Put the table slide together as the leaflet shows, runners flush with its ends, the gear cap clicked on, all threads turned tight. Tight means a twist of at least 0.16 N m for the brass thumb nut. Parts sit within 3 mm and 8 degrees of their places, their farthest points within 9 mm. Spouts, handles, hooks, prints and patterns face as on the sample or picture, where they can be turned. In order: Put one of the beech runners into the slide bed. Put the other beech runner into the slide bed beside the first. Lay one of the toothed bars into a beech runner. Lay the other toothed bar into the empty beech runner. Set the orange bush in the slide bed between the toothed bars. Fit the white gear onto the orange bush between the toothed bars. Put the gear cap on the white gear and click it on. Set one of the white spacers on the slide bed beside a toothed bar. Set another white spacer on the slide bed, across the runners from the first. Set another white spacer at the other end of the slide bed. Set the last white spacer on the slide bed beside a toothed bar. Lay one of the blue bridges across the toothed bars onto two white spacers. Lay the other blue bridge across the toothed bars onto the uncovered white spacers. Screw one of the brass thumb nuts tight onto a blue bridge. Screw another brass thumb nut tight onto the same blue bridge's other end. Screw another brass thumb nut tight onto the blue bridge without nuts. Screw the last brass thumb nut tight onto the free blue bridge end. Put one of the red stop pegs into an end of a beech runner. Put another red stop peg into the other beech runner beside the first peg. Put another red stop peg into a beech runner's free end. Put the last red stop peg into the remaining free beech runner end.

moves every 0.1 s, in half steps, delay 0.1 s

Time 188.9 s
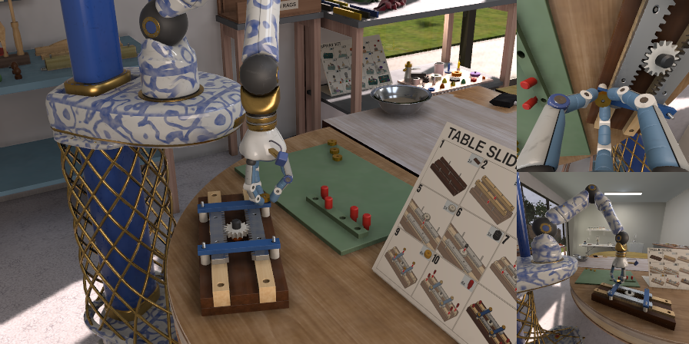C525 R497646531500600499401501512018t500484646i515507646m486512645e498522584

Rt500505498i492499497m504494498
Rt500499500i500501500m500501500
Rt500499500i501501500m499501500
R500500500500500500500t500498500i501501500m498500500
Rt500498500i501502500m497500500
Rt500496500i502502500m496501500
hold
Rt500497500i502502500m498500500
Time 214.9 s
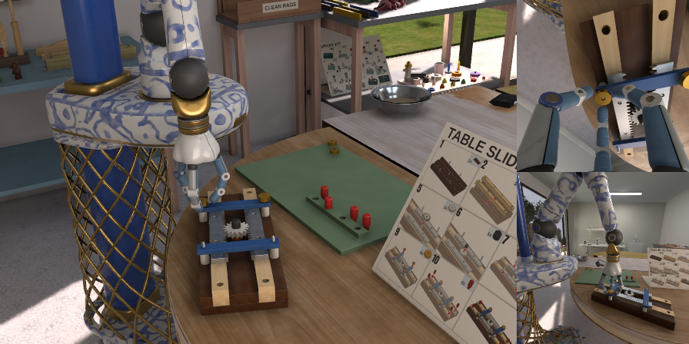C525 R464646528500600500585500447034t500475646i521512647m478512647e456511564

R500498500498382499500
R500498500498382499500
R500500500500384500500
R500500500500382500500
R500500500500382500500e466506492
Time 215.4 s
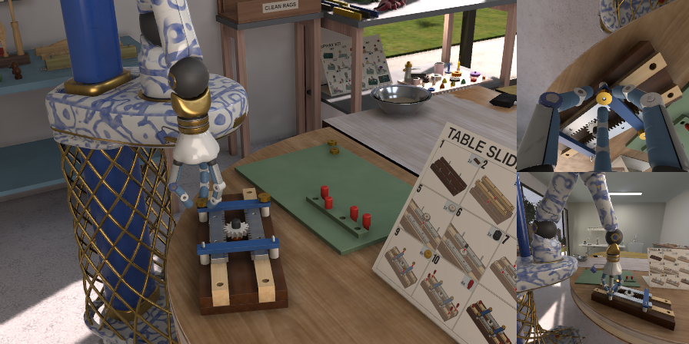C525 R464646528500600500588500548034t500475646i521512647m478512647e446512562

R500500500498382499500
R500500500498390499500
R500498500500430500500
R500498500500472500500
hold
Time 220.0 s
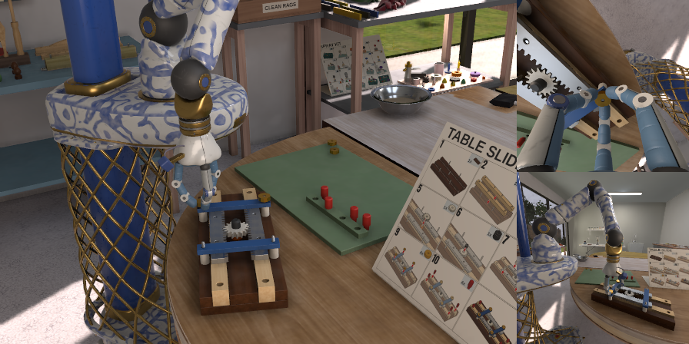C525 R465646528500600500463500593018t500483646i515504646m487511646e492523575

R499500502500530500500t501513493i474500487m513482490
R500500500500498500500
Rt501513493i474502487m512480489
hold
hold
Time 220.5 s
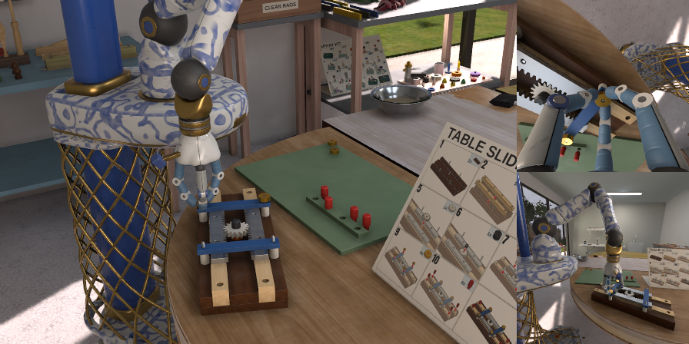C525 R465646528500600500479500598017t500484646i515504646m487512646e493524575

Rt501513493i474502487m512480489
Rt501511494i477498488m514484490
Rt500505498i489500496m506493497
Rt500499500i501500500m501500500
Rt500499500i501501500m499500500
Rt500499500i501502500m498500500
Rt500498500m497500500
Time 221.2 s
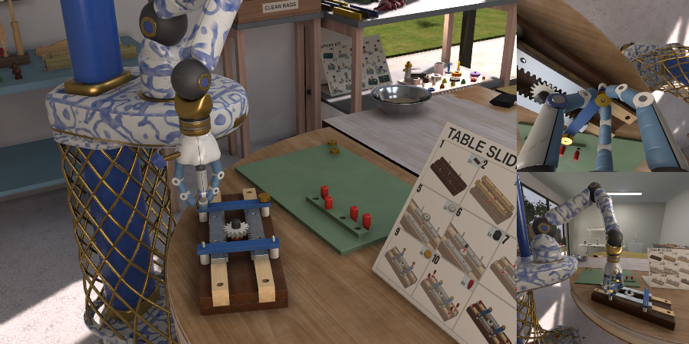C525 R465646528500600500479500598022t500482646i518504646m486514646e493523575

Rt500496500i502503500m495501500
Ri502503500m495501500
Rt500499500m495502500
hold
hold
Rt500499500i501502500m499499500
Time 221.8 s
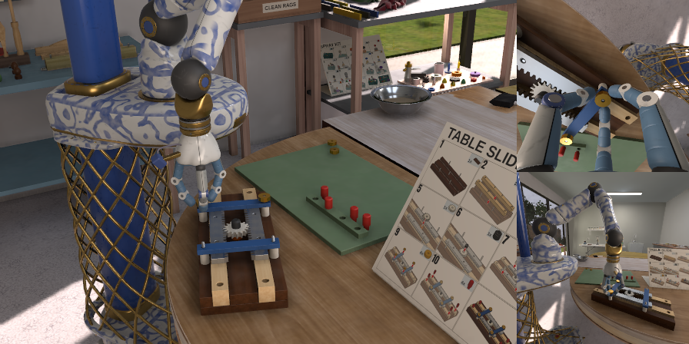C525 R465646528500600500480500598029t500479646i520507646m481515646e493524575

Rt500498500i501503500m500497500
Ri501504500
hold
Rm500497500
R500492500
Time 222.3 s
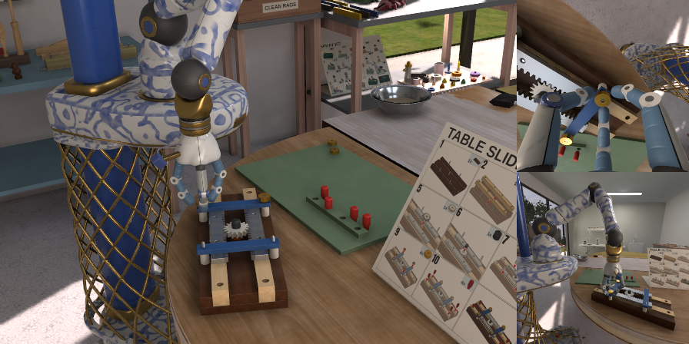C525 R465646528500600500480500598032t500477646i521511646m480514646e493524575

R504480502500498500500
R516468517500486500500
R532460534500470500500
R549466554500452500500
R564478568500438500500
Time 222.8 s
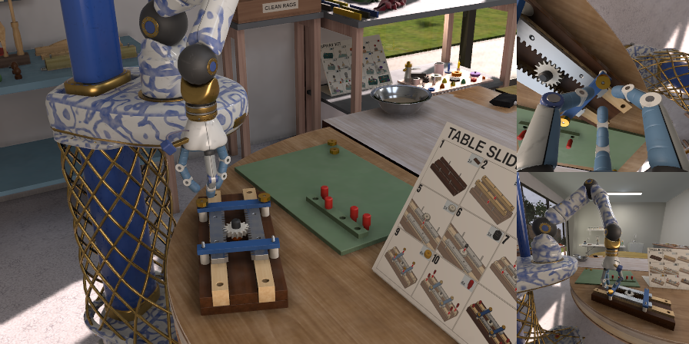C525 R470639533500600499466501594031t500477646i521511647m479511646e493518582

R573490577502430501500
R576498581502428501500
R574504580503428499500
R571510581501428498500
R571512581501428498500
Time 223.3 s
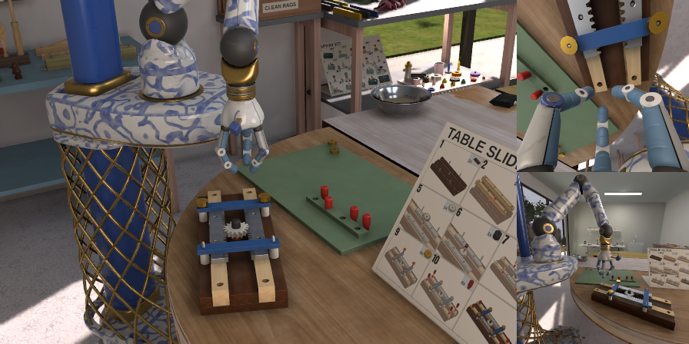C525 R488638553500600500417500555031t500477646i521512647m479511646e491510599

R571512582500428500500
R571512582502428501500
R570514584503428499500
R570514584503428499500
R568514583501428498500
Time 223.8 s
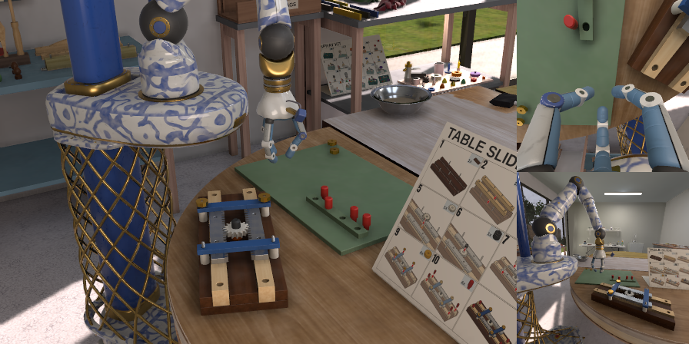C525 R509642577500600500401499486031t500477646i521512647m479511646e492508612

R567514585501428498500
R567514585503428499500
R566514587503428499500
R566516587501428498500
R565516589501428498500
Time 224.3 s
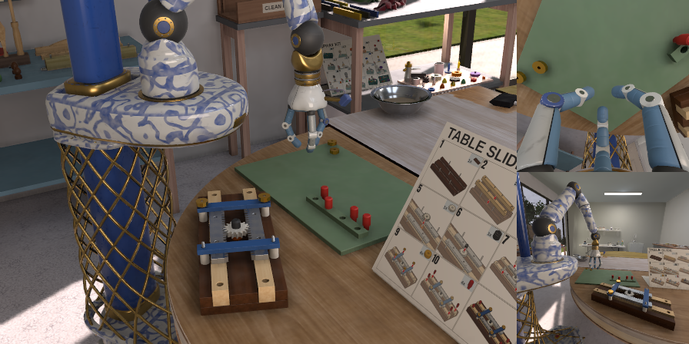C525 R525646597499600500426499433031t500477646i521512647m479511646e496511621

R563518588503430499500
R558520581503436499500
R551522573501442498500
R537522552501458498500
R521518530501474498500
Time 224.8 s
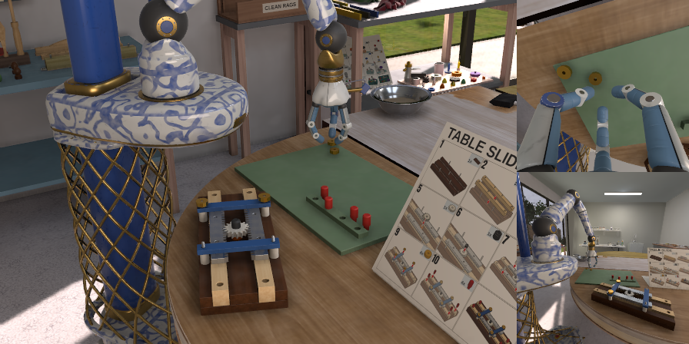C525 R540651618500600500475499403031t500477646i521512647m479511646e501518631

R509512513
R503504504500496500500
hold
hold
hold
hold
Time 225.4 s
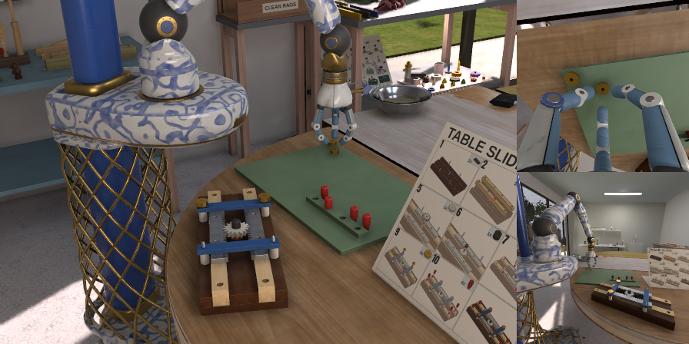C525 R542653620500600500483500402031t500477646i521512647m479511646e503520632

R502512501
R502526501
R502530501
R500526500
R500520500
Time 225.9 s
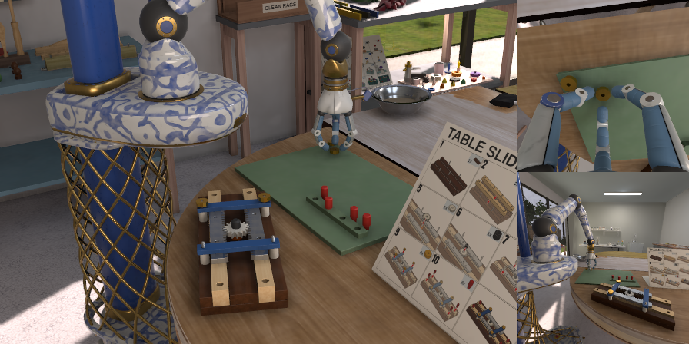C525 R542658621500600500483500402031t500477646i521512647m479511646e506523632

R500514500
R500506500
hold
hold
Rt500504500i496498500m504498500
hold
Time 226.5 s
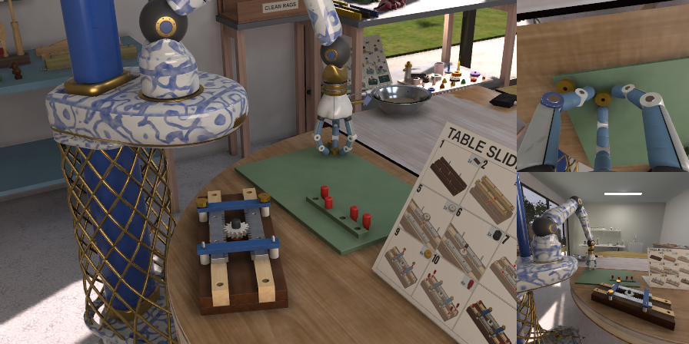C525 R542661621500600500483500402031t500477646i521512647m479511646e508525632

Ri496498500m504498500
Rt500504501i495498500m504498500
Ri495498500m504498500
Rt500499500i499500500m501500500
Rt500505497i493495496m508496496
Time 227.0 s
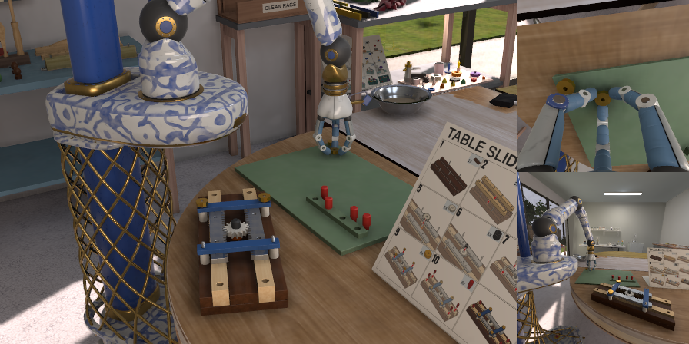C525 R542661620500600500483500402021t500482647i516510647m483509647e508525632

Rt500511494i486491491m515492491
Rt500515492i481489488m519489488
Rt500514493i482490489m518490489
Rm517490490
Ri483490490
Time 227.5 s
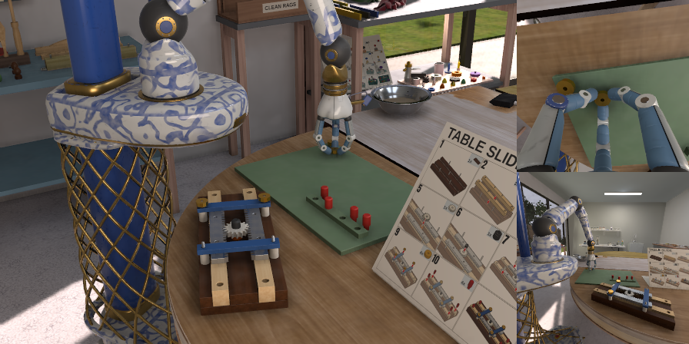C525 R542661620500600500483500402018t500483646i515509646m486509645e508525632

hold
hold
R499492493500496500500
R495484484500486500500
R488478461500466500500m516489490
R482478437500446500500
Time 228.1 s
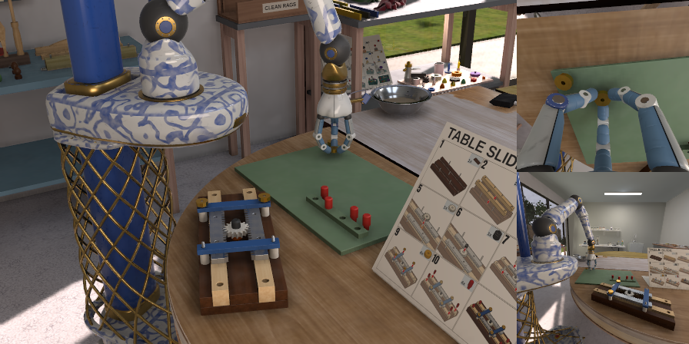C525 R541658617500600499494499400018t500483646i515509646m486509645e506523628

R475478416502428501500
R470478404502418501500
R468478399501414498500
R468480399501410498500
R468482399500410500500
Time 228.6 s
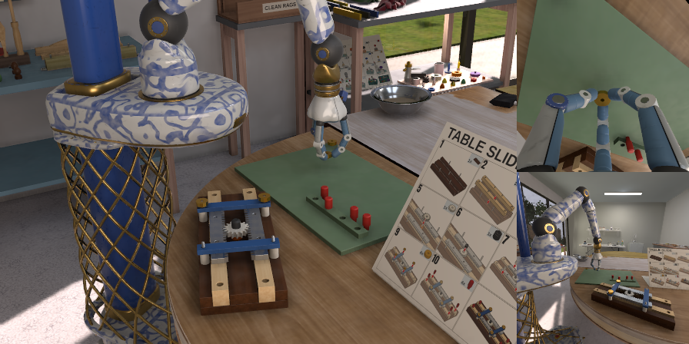C525 R534653595501600500555500416018t500483646i515509646m485508645e502517609

R469484397500410500500
R469484397500410500500
R469484397498410499500
R469484397498412499500t500514493i484489490
R469484397498410499500
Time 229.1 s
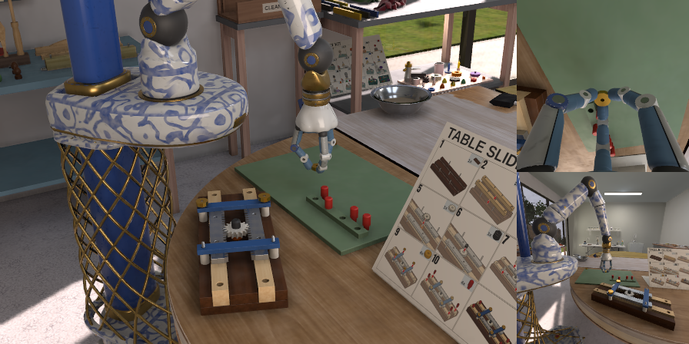C525 R525649568500600500598500483018t500483646i515509646m485508645e491515585

R469484397500410500500m515488490
R469482397500410500500
R470484395498412499500
R468484394498412499500
R467484396498410499500
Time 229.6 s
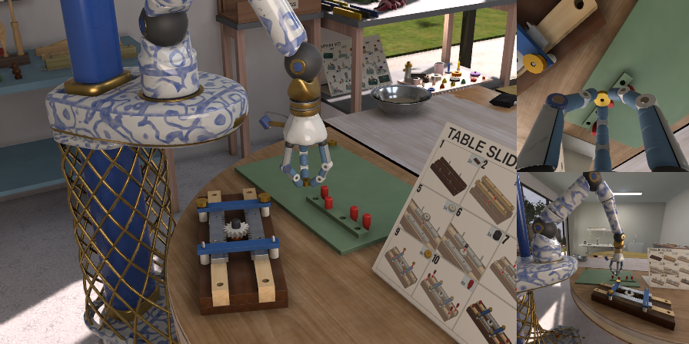C525 R517645542500600500581500559018t500483646i515508646m485508645e474517566

R467484396498410499500
R469484397498410499500
R469486397498410499500
R470488395496410498500
R469490397496412498500
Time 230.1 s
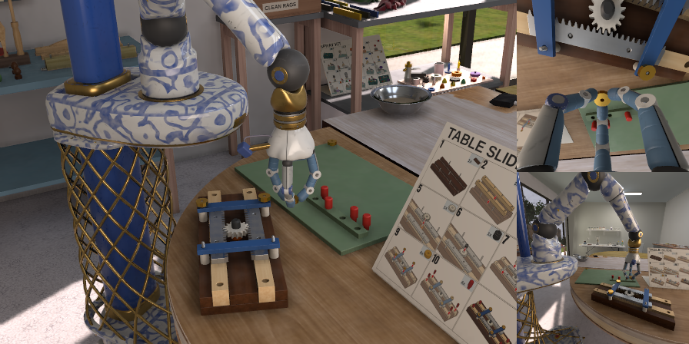C525 R507641512500600500505500600018t500483646i515508646m485508645e455528549

R471494407498420499500
R474500422498432499500
R483506445498452499500
R489508468498472499500
R497506487498486499500
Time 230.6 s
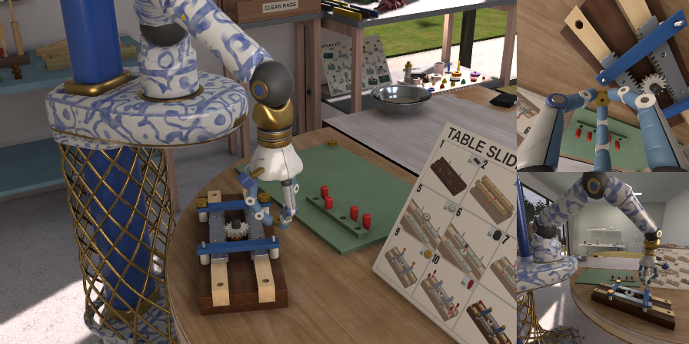C525 R501641495500600501456499590018t500483646i515508646m485508645e449538542

R499502497
hold
hold
R498500499i485489491m516490491
R495500497
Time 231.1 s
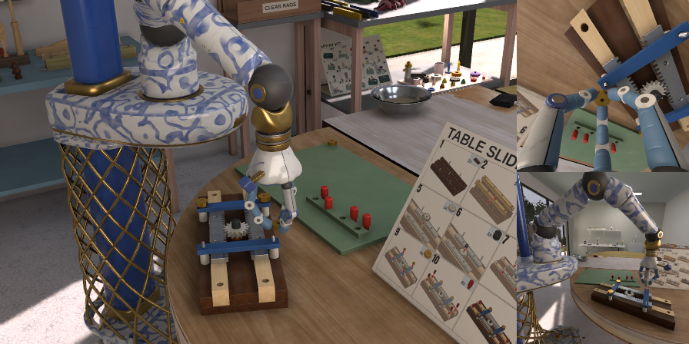C525 R501641494500600500452500588018t500483646i515508646m485508645e448539541

R494502495
R492502494
R492504494501500503500
R489504495
R493504496
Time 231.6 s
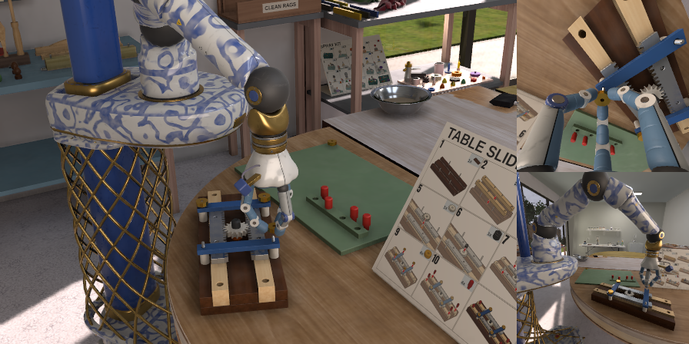C525 R499642493499600500452499588018t500483646i515508646m485508646e448540541

R495506497
R498508499
R500508500
R502508501t500515492m515488491
R500508500
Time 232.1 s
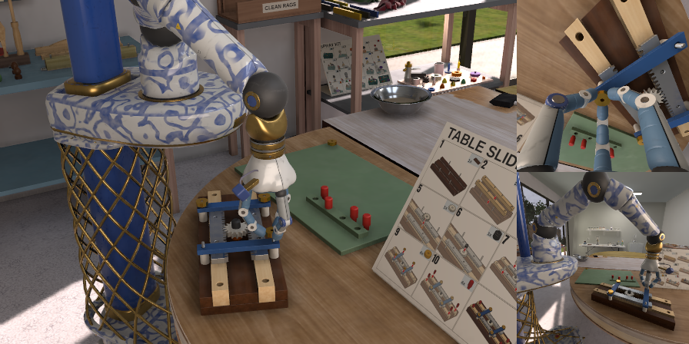C525 R498644492499600500452499588018t500483646i515508646m485508646e448541540

R500510500
R500510500
R500508500
hold
hold
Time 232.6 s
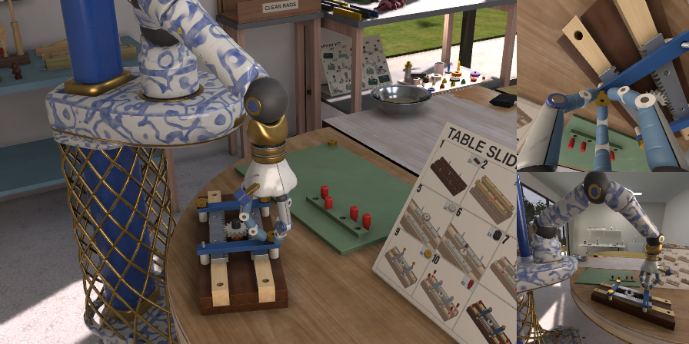C525 R498646492499600500452499588018t500483645i515508646m484508646e448542540

R498502499500522500500
R498502499500564500500
R498502499500600500500
R498502499502614501500
R498502499502616501500
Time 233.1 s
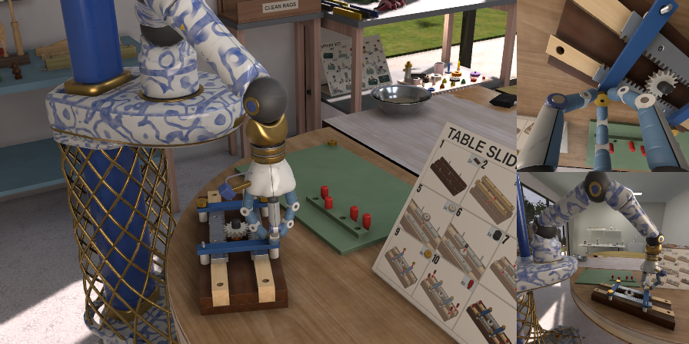C525 R498646492500600500500500600018t500483645i515508646m484508646e451540541

R500502500502616501500
R498502499499616502500
R498502499499618502500
R498502499500616500500
R497504501500618500500t500514493i485490491m517489490
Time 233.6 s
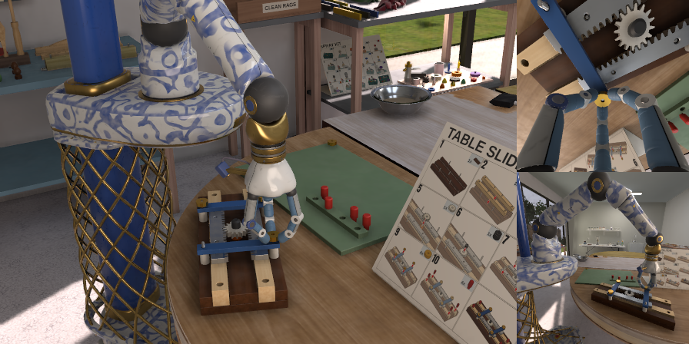C525 R499646492500600500586500551018t500483645i515508646m484508646e458536544

R497504501502616501500
R497504501502618501500
R497504501501616503500
R497504501501618503500
R497504501500616500500
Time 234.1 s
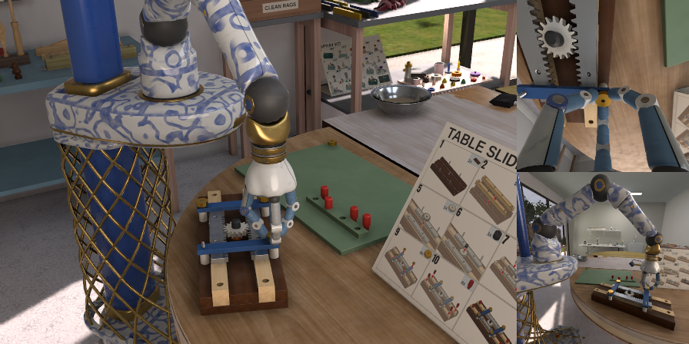C525 R499646492499600499582500443018t500484645i516508646m485509646e469534549

R496504500500616500500
R497502501501616503500
R497502501501618503500i482490490m515486490
R497502501499616502500
R497502501499616502500
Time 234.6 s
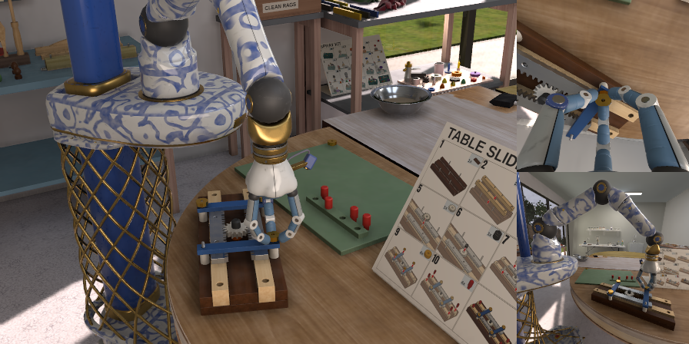C525 R499646492499600500494500400018t500483645i516509646m486509646e477534553

R497502501499618502500
R497502501499616502500
R497502501500618500500
R498504499500618500500
R498504499499618502500
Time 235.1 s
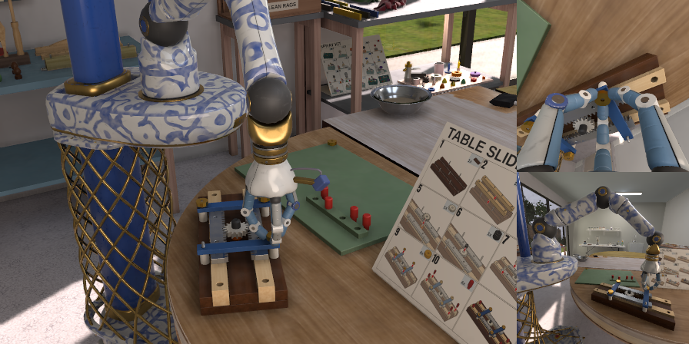C525 R499646492499600501416499446018t500483645i515508646m486508645e484536556

R497504501499616502500i484491491m514488491
R497502501499616502500
R498502499501616503500
R498504499501616503500
R498504499500618500500
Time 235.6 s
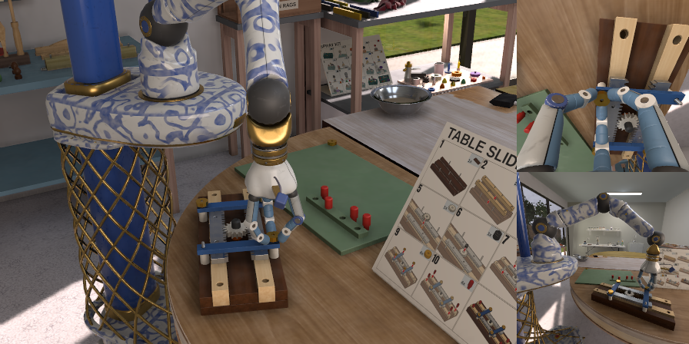C525 R499646492499600502410498544018t500482645i514508645m484507646e491539559

R499502502499616502500i486490492m517489490
R500502500499616502500
R500504500499598502500
R498502499500554500500
hold
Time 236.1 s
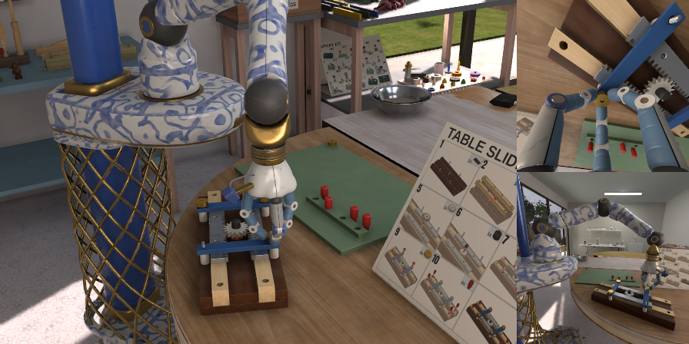C525 R499646492500600501482499598018t500483645i514508646m484507646e497543562

Ri486489492m518490490
hold
R500500500
hold
hold
hold
R500500500
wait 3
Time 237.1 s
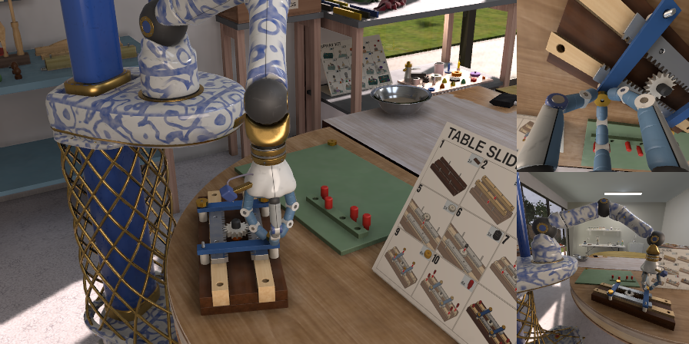C525 R500645492501600502484499599018t500483645i515508646m484508646e497543562

R498502499500498500500t500511495i489492494m514492493
R498504499500496500500t500504498i496497498m505497498
R498504499499488502500t500499500i501500500m499500500
R498504499497474501500t500499500i501500500m499501500
R498502499497438501500t500498500i502500500m499501500
R499502502497402501500t500497500i502501500m499501500
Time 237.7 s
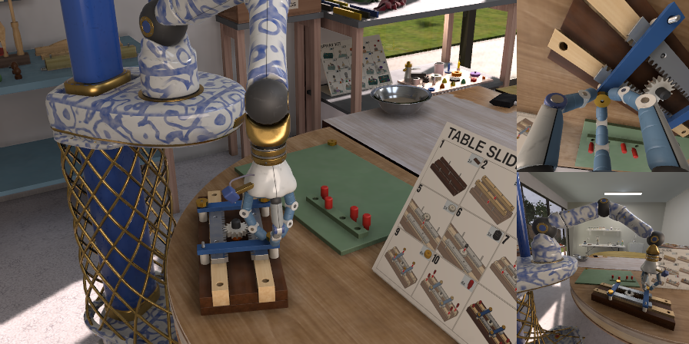C525 R499646492500600501475499597022t500482645i515509646m482508646e497543562

R499502502498382499500t500496500i503502500m498502500
R502500501500378500500t500496500i503502500
R500500500500378500500i504501501
R500498500501380498500t500501500i504501501
R500498500501378498500
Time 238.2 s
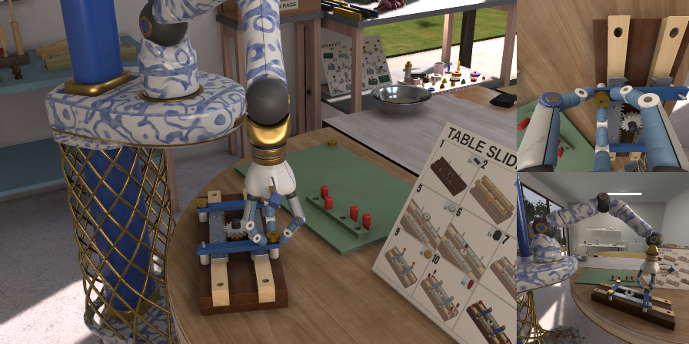C525 R499646492499600499406500533029t500477646i518511646m480510646e491538560

R500500500501378498500
R500500500500378500500t500500501i501501500m499501500
R500498500500380500500t500498501
R500498500499380497500m500502500
R499498497499380497500m502503500
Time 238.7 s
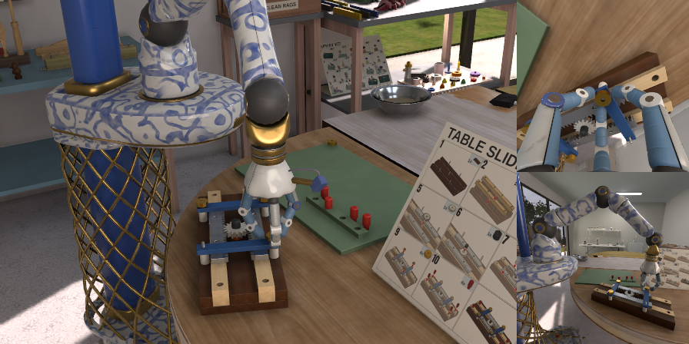C525 R499646493500600500428500431032t500478646i521512646m476508647e483535556

R498498495498378499500m504505500
R499498493498378499500m505509500
R501500498500380500500m503506500
R500498500500378500500t500499500m501503500
R500498500500378500500m500501500
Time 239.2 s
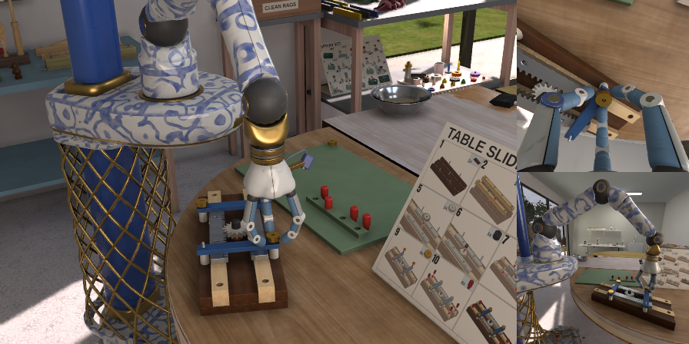C525 R499646492500600500537500407032t500476646i521512646m479512646e473534551

R500500500500378500500
R499500502500380500500
R499500502498380499500
R500500500498380499500
R500498500500380500500
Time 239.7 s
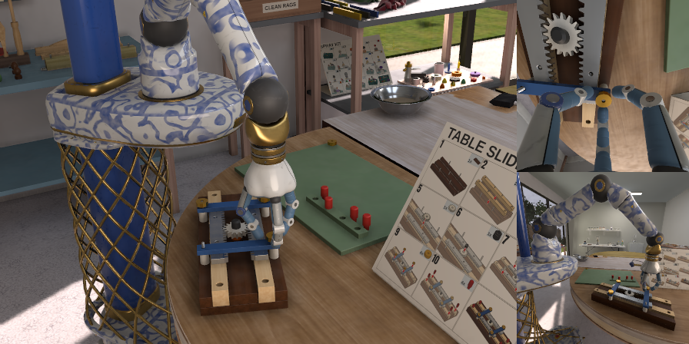C525 R498646492500600500600500490033t500475646i521512646m479512646e464534547

R500498500500378500500
R500498500498380499500
R500500500498380499500
R499500502500380500500
R499500502500378500500
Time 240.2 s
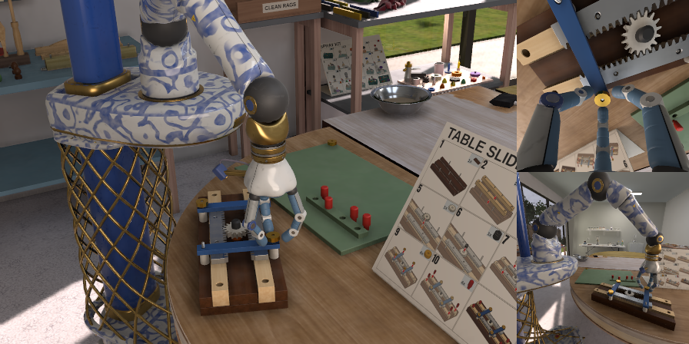C525 R498646492499600500564501577033t500475646i521512646m479512646e458536544

R500498500498380499500
R500498500498378499500
R500500500498388499500
R500500500498428499500
hold
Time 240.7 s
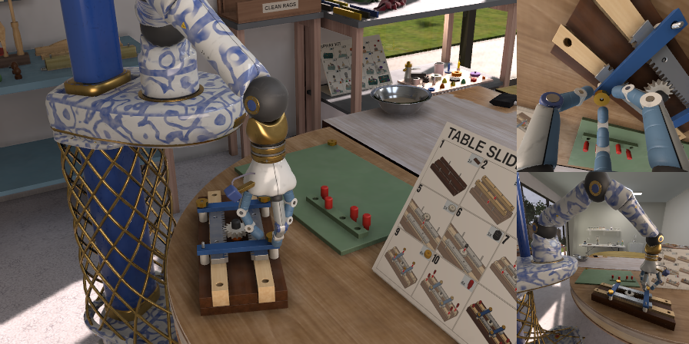C525 R498646492499600500463500593033t500475646i521512646m479512646e451540541

R500500500500496500500
R500500500
Rt500502500i498499500m502499500
R501502498t500505500i496498500m503498500
R500504496500502500500i496498500m503498500
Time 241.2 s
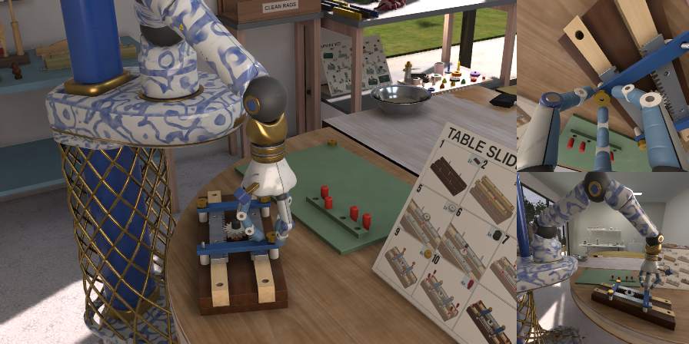C525 R498646492500600499451500587031t500476646i520511646m480512646e450540541

R499502497500514500500t500505500i496498500m503498500
R498500499500532500500t500505500i496498500m504498500
R500500500502564501500t500505500i496498500m504498500
R500500500502594501500t500499500i496498500m499500500
R500500500502610501500t500503498i496498498m504497498
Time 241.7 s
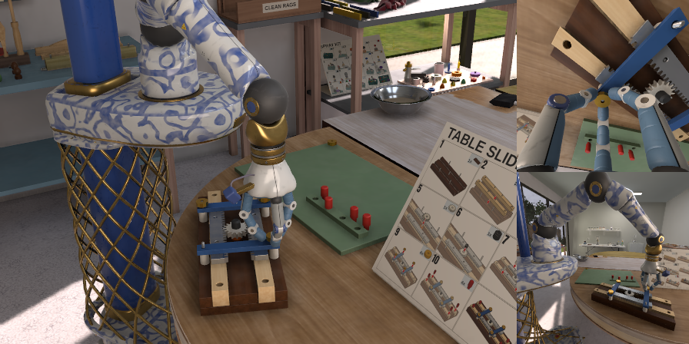C525 R498646492499600500482500598021t500483647i516509647m483511647e452540541

R500500500500614500500t500509496i488493494m511492494
R501502498500612500500t500515493i483490489m518488489
R501500498502612501500t500515493i481489488m519488489
R500500500502612501500t500513493
R498500499500612500500m517488490
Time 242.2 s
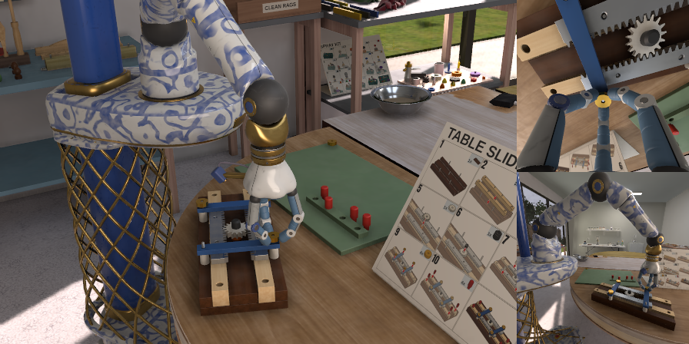C525 R498646492499600501574500567018t500484646i515508646m485511646e459537544

R498500499500614500500
R499500497502614501500i481490489m517487490
R497500496502614501500
R496500498500614500500
R497500501500614500500
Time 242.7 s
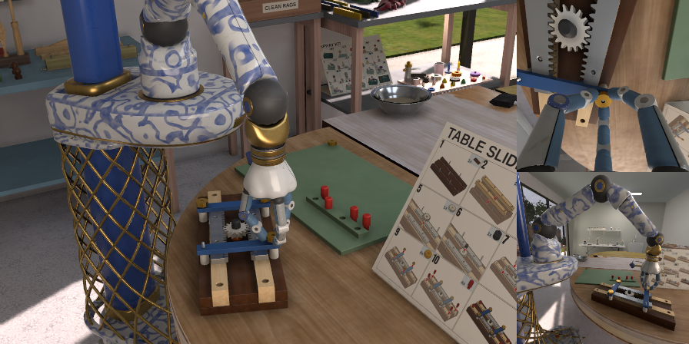C525 R499646492500600501596500472018t500484646i515508646m485510646e467535548

R497500501502612501500
R496500500502612501500t500513494i480491488m516487490
R496500500502612501500
R496500500502612501500
R496500500502614501500
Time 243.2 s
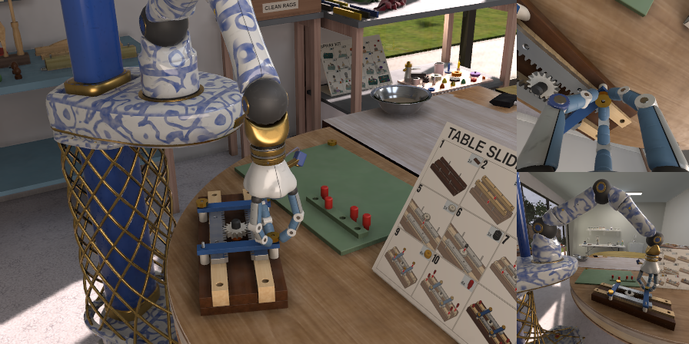C525 R499646492501600500527500404018t500484646i515508646m485510646e474534552

R496500503501614503500
R496502503499614502500
R496502503500614500500
R496502503500612500500m514487490
R496502503502612501500
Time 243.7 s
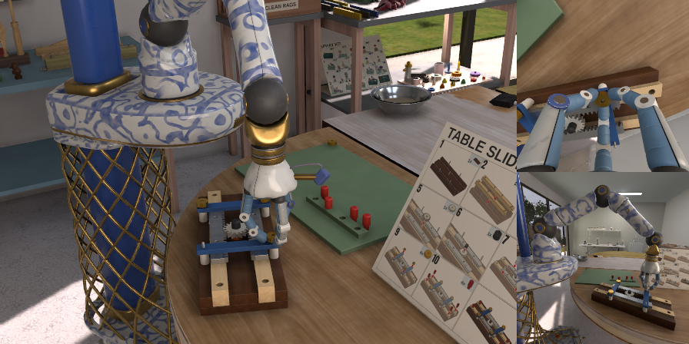C525 R499646492501600499432500427018t500483646i515508646m486510646e483535556

R496502503502614501500
R496502503502614501500
R496502503502612501500
R496502503502612501500
R498502504502614501500
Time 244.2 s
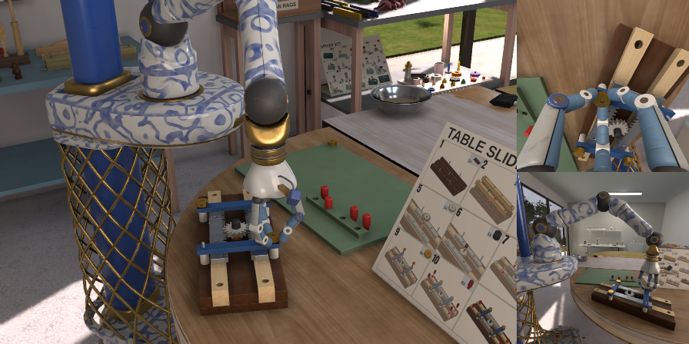C525 R499646492501600499404501528018t500483646i514508646m484508646e492539560

R498502504502614501500
R498502504500614500500t500515493i483490490m517490491
R499502502499614502500
R499502502501606503500
R499502502502568501500
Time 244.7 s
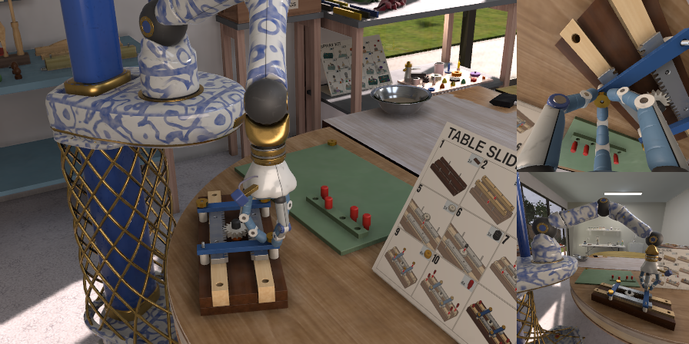C525 R499646492500600499464501593018t500483646i514508646m484509646e497543563

hold
R499502502500504500500t500512494i485492492m515490492
Rt500514493i484491490m517489490
Rt500511495i487493493m514491493
R500502500500496500500t500504498i495498498m505497498
R500500500500494500500t500499500i501500500m500501500
